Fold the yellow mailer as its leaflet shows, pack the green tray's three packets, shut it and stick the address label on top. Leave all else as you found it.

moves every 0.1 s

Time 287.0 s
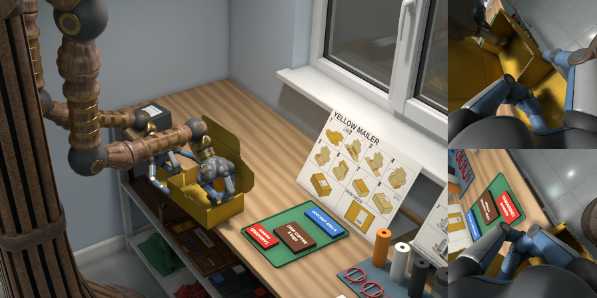C533 R503822658541575448454566559042t500523638i475497598m500585677r527511606e402748624 L460832708556550434421509439150t500568679i475503612m500398679r524489615e344748703

hold
hold
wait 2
Lt500504499m500499500
Lt500504497m500498500
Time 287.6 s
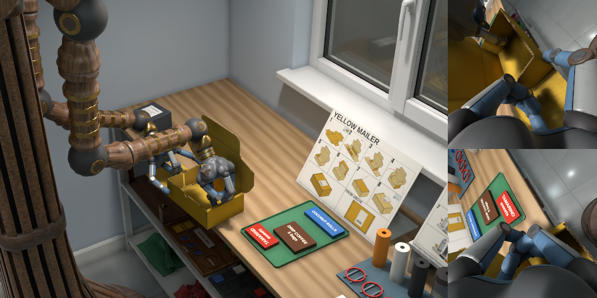C533 R503822658542575448454566559042t500523638i475497598m500585677r527511606e402748623 L460832708556550434421509439151t500569679i475503612m500398679r524489615e344748703

Lt500505496
Lt500502497
Lt500499500m500501500
Lt500498502
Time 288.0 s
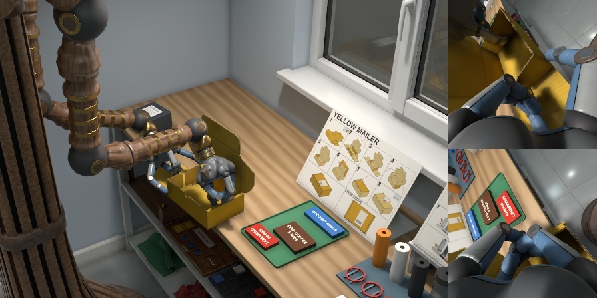C533 R504822658542575448454566559042t500523638i476497598m500585677r527511606e402748624 L460832709557550435421509439157t500573675i475503612m500396679r524489615e344748703

Lt500498503
Lt500500502
hold
hold
